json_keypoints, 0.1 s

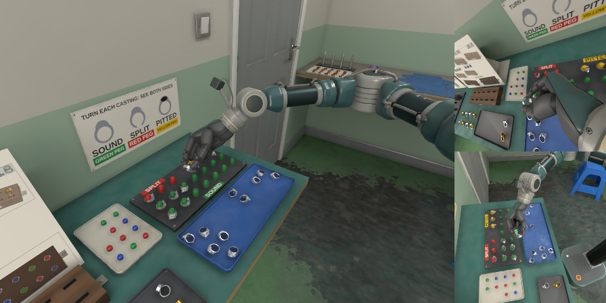R 622 -129 177, -1 87 -49, 88 -22 -42, 10, tips 15 28 125, 15 64 125, 6 43 72, -10 41 64, -21 40 58. Base. Camera 322 292 550, 35 -76 -55, -90 -43 1
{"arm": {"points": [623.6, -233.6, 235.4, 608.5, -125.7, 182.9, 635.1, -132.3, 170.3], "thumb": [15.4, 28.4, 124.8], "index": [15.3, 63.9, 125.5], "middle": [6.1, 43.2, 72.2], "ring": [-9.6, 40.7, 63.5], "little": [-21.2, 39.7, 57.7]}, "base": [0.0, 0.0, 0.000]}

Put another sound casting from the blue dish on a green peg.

{"arm": {"points": [629.6, -223.5, 218.0, 622.2, -136.9, 134.7, 640.0, -143.8, 128.4], "thumb": [15.8, 31.6, 124.1], "index": [15.9, 60.6, 124.7], "middle": [6.0, 43.1, 72.4], "ring": [-10.1, 40.7, 63.7], "little": [-21.0, 39.8, 57.7]}, "base": [0.0, -0.1, 0.000]}
